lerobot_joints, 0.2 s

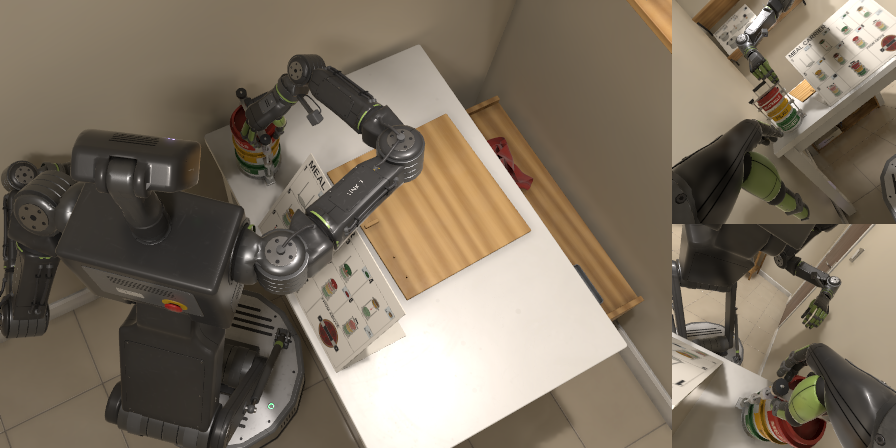R joints 88 33 -99 91 126 -70 -78, 413 -68 224, -1 0 -100, -59 81 1, 32, tips 14 23 124, 24 70 125, 6 70 125, -10 41 64, -22 39 58. L joints -34 12 38 132 86 -85 -66, 233 252 144, 21 -31 -93, -55 75 -37, 96, tips 15 12 123, 21 -106 124, 4 -106 125, -13 -107 122, -28 -104 102. Torso joints 470. Base. Camera -356 -372 1650, 39 6 -92, 24 -97 4
{"right_j1.pos": 88.4, "right_j2.pos": 33.5, "right_j3.pos": -98.6, "right_j4.pos": 90.8, "right_j5.pos": 125.7, "right_j6.pos": -69.6, "right_j7.pos": -78.1, "right_grip.pos": 33, "right_thumb_x.pos": 14.3, "right_thumb_y.pos": 23.4, "right_thumb_z.pos": 124.3, "right_index_x.pos": 23.5, "right_index_y.pos": 70.1, "right_index_z.pos": 125.1, "right_middle_x.pos": 6.2, "right_middle_y.pos": 70.2, "right_middle_z.pos": 125.5, "right_ring_x.pos": -9.8, "right_ring_y.pos": 41.0, "right_ring_z.pos": 64.0, "right_little_x.pos": -21.7, "right_little_y.pos": 39.3, "right_little_z.pos": 58.4, "left_j1.pos": -34.5, "left_j2.pos": 12.3, "left_j3.pos": 38.1, "left_j4.pos": 132.4, "left_j5.pos": 86.0, "left_j6.pos": -84.8, "left_j7.pos": -65.9, "left_grip.pos": 100, "left_thumb_x.pos": 15.1, "left_thumb_y.pos": 12.0, "left_thumb_z.pos": 123.1, "left_index_x.pos": 21.1, "left_index_y.pos": -105.7, "left_index_z.pos": 124.2, "left_middle_x.pos": 4.0, "left_middle_y.pos": -106.2, "left_middle_z.pos": 125.3, "left_ring_x.pos": -12.5, "left_ring_y.pos": -106.9, "left_ring_z.pos": 121.5, "left_little_x.pos": -28.1, "left_little_y.pos": -104.4, "left_little_z.pos": 102.2, "t1.pos": 470.2, "forward.pos": 0.0, "left.pos": 0.0, "turn_left.pos": 0.0}

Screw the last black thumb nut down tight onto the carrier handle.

{"right_j1.pos": 87.5, "right_j2.pos": 30.1, "right_j3.pos": -97.3, "right_j4.pos": 86.5, "right_j5.pos": 126.3, "right_j6.pos": -76.9, "right_j7.pos": -86.5, "right_grip.pos": 33, "right_thumb_x.pos": 14.1, "right_thumb_y.pos": 23.6, "right_thumb_z.pos": 124.4, "right_index_x.pos": 23.2, "right_index_y.pos": 69.8, "right_index_z.pos": 125.1, "right_middle_x.pos": 6.2, "right_middle_y.pos": 70.5, "right_middle_z.pos": 125.4, "right_ring_x.pos": -10.1, "right_ring_y.pos": 41.2, "right_ring_z.pos": 65.5, "right_little_x.pos": -21.4, "right_little_y.pos": 39.3, "right_little_z.pos": 58.5, "left_j1.pos": -34.4, "left_j2.pos": 12.4, "left_j3.pos": 38.1, "left_j4.pos": 132.4, "left_j5.pos": 86.0, "left_j6.pos": -84.8, "left_j7.pos": -65.9, "left_grip.pos": 100, "left_thumb_x.pos": 15.1, "left_thumb_y.pos": 12.0, "left_thumb_z.pos": 123.1, "left_index_x.pos": 21.1, "left_index_y.pos": -105.7, "left_index_z.pos": 124.2, "left_middle_x.pos": 4.0, "left_middle_y.pos": -106.2, "left_middle_z.pos": 125.3, "left_ring_x.pos": -12.5, "left_ring_y.pos": -106.9, "left_ring_z.pos": 121.5, "left_little_x.pos": -28.1, "left_little_y.pos": -104.4, "left_little_z.pos": 102.2, "t1.pos": 470.2, "forward.pos": -0.3, "left.pos": 0.0, "turn_left.pos": 0.0}
